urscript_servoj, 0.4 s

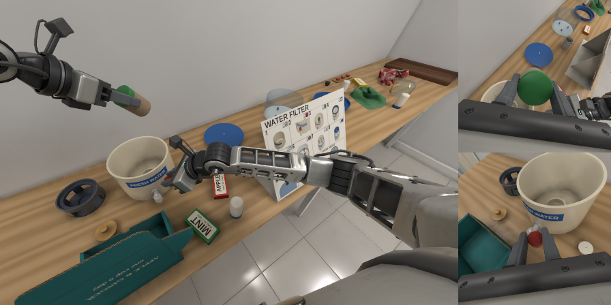R joints 46 26 -71 102 -136 44 9, 453 68 146, 37 68 -63, 88 -47 0, 25. L joints 70 43 -54 100 -101 64 -1, 558 106 362, 49 -58 -66, -77 -64 -1, 51. Torso joints 483. Base. Camera 117 -23 576, 66 -20 -73, -29 -96 0
servoj([0.8011, 0.4504, -1.2407, 1.7761, -2.3661, 0.7649, 0.1517]) # right
rq_move(197) # right
servoj([1.2226, 0.7571, -0.9489, 1.7378, -1.7648, 1.1200, -0.0191]) # left
rq_move(137) # left
set_torso([0.483])
set_base([0.000, 0.000, 0.0000])

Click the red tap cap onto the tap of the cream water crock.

servoj([0.7499, 0.3983, -1.3170, 1.6554, -2.4075, 0.6309, 0.1111]) # right
rq_move(255) # right
servoj([1.2228, 0.7589, -0.9473, 1.7398, -1.7633, 1.1194, -0.0190]) # left
rq_move(161) # left
